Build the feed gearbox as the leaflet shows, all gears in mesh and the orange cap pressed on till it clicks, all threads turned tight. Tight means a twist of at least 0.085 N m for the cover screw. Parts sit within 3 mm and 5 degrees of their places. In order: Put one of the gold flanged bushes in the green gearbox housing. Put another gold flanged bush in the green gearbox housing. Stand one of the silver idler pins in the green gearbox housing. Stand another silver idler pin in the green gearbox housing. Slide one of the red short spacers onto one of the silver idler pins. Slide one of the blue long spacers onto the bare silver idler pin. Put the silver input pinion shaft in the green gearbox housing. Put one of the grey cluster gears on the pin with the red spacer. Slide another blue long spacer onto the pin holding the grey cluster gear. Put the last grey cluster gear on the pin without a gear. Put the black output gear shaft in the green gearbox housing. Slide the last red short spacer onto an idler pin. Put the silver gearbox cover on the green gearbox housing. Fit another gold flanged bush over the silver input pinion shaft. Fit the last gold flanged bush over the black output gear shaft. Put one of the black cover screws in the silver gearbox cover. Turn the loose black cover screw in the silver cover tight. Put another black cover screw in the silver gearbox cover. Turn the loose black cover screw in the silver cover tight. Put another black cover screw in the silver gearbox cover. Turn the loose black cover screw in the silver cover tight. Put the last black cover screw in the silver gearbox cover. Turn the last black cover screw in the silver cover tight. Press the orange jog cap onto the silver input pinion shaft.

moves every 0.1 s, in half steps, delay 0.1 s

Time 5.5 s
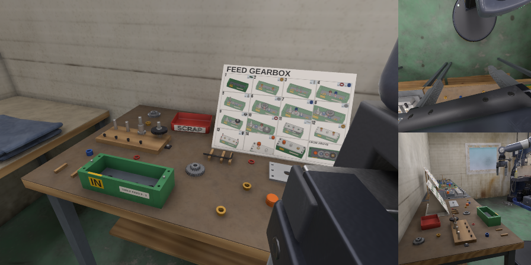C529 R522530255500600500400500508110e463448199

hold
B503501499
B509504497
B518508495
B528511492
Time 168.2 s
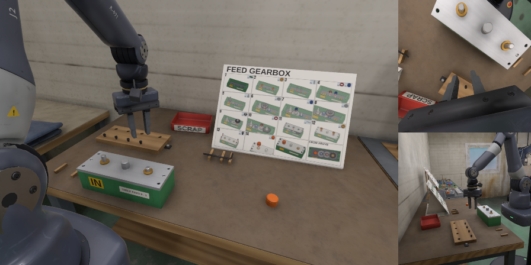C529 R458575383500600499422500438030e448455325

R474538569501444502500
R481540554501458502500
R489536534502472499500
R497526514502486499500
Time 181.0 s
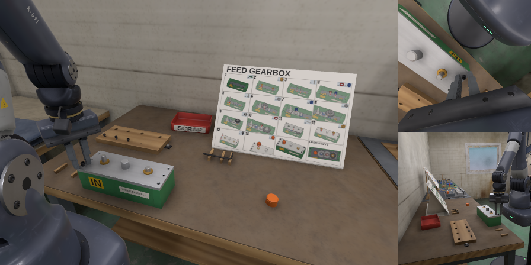C529 R428581353500600500436500423017e438450309

R500500500499390498500
R500500500500392500500
R502500499500390500500
R502500499500390500500
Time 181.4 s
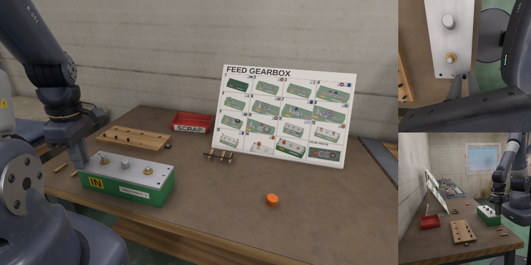C529 R428581353500600500514500401017e437450309

R500500500500390500500
R502500499502390499500
R502498499502414499483
R501498497500460500500
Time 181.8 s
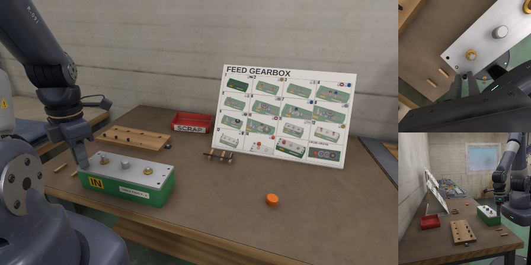C529 R429581353500600500583500444017e437450309

hold
hold
hold
hold
R500500500500524500500
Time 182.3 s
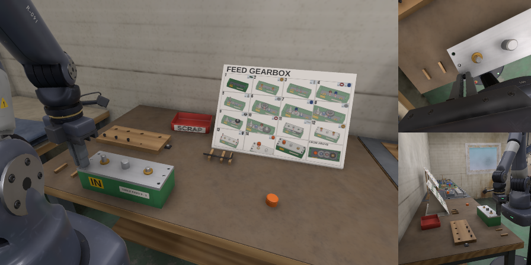C529 R429581353500600500592500460009e437450309

R500500500501568502500
R500500500501600502500
R500500500500610500500
R502500499500610500500
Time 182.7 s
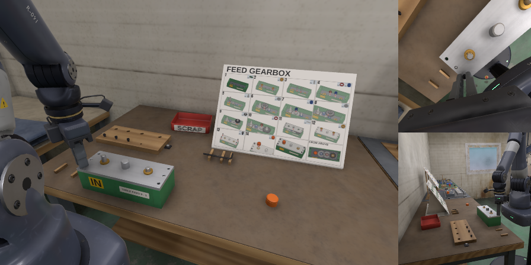C529 R429581353500600500565500424009e437450309

R501500497501610502500
R501500497501610502500
R501500497499610503500
R501500497498610501500
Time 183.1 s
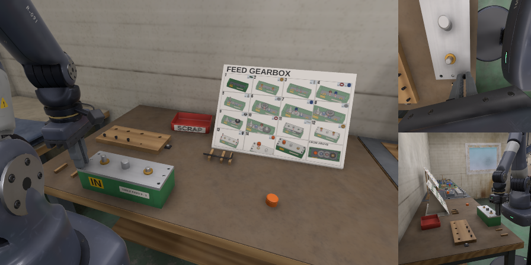C529 R428581353500600501488501401009e437450309

R501500497498610501500
R501500497498610501500
R501500497500610500500
R501500497500610500500
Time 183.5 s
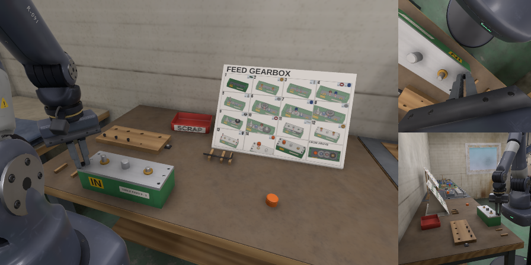C529 R429581353500600500418500443009e437450309

R500500496501610502500
R500500496499610503500
R499500496499608503500
R499500496498610501500
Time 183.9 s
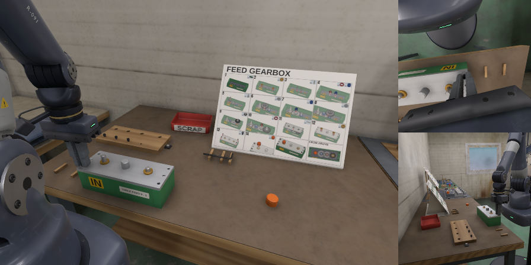C529 R429581353500600500403500523009e437450309

R499500496500610500500
R499500498501610502500
R499500498501610502500
R499500498499610503500
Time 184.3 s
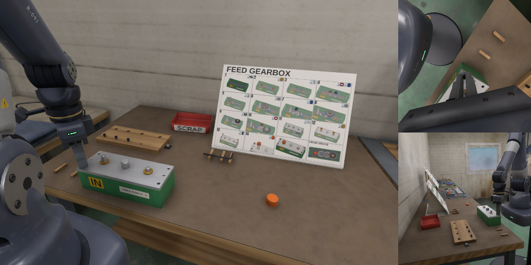C529 R429581353501600500451500587009e437450309

R499500498501610502500
R499500498501610502500
R499500498500612500500
R499500498498610501500
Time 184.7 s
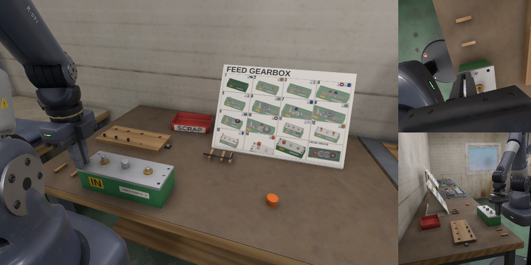C529 R429581353500600500532500595009e437450309

R499500498501610502500
R499500498501584502500
R499500498500540500500
R499500498500510500500
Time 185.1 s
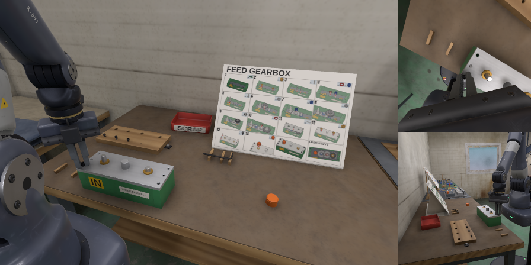C529 R429581353500600500589500546009e437450309

hold
hold
R499500498498500501510
R499500498498500501508
